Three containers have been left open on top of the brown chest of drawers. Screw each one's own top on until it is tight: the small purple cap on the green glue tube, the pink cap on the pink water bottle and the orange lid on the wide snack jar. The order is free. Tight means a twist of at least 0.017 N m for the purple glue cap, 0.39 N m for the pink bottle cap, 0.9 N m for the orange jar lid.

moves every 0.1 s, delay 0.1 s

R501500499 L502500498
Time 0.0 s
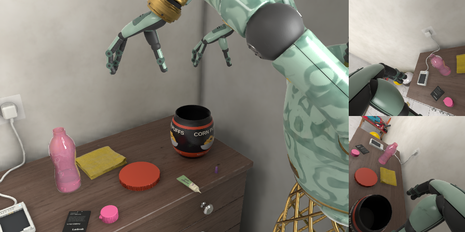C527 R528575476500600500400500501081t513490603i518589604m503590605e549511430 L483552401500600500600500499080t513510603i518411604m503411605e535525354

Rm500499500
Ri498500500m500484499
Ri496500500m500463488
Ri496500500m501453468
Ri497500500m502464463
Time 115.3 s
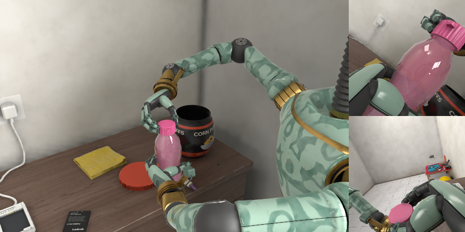C527 R495594417540543419410500456035t513512604i517560605m504560605e550565477 L499622422540509591592500460079t513507604i518416606m503415605e519588333

Lt500494500i500501499m500504499
Li500501499m500504500
Lt500496500i500499499m500505500
Lt500496500m500506501
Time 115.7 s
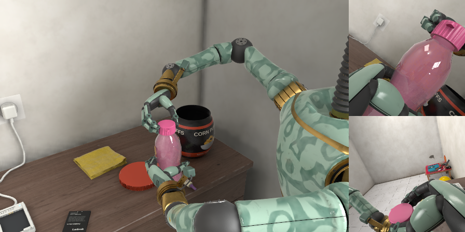C527 R495594417540543419410500456035t513512604i517560605m504560605e550565477 L499622422540509591592500460070t513502605i517420607m504418605e519588333

Lt500495500i500497498m500505500
Li500492498m500505500
Rt502530491 Lt500501500m500505500
Lm500505500
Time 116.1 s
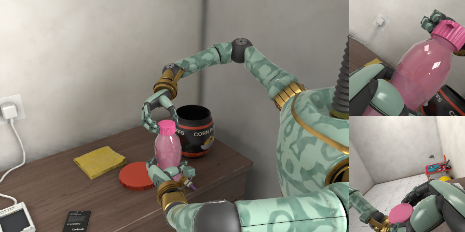C527 R495594417540543419410500456035t513512604i517560605m504560605e550565477 L499622422540509591592500460063t513497605i517419607m504424605e519588333

Lt500503500m500505500
Lm500505500
Lm500505500
Lm500505500
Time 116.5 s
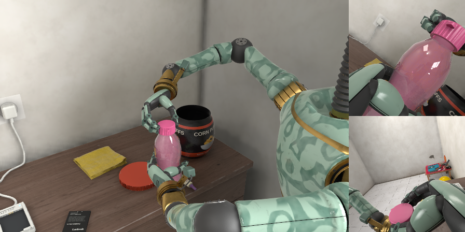C527 R495594417540543419410500456035t512512604i517560605m504560606e550565477 L499622422540509591592500460066t513500605i517413605m504430605e519588333

Lm500505500
Lm500505500
Lm500505500
Lm500505500
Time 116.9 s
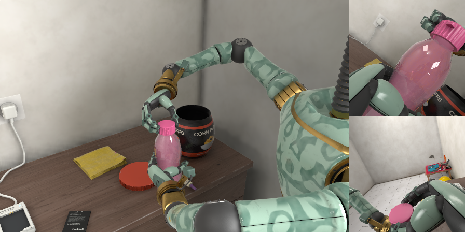C527 R495594417540543419410500456035t512512604i517560605m504560606e550565477 L499622422540509591592500460063t513500605i517413605m504436606e519588333

Lm500506500
Lm500506500
Lm500506500
Lm500503500
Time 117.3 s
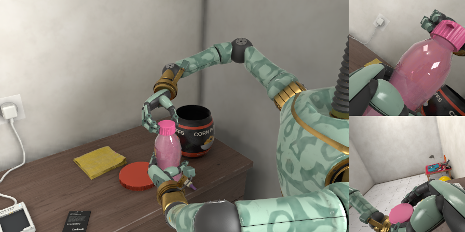C527 R495594417540543419410500456035t512512604i517560605m504560606e550565477 L499622422540509591592500460060t513500605i517413605m504443606e519588333

Lt500489501i500507502m500503499
Lt501476499i500514503m500506497
Lt501467496i500521503m500509495
Lt501474497m500512495
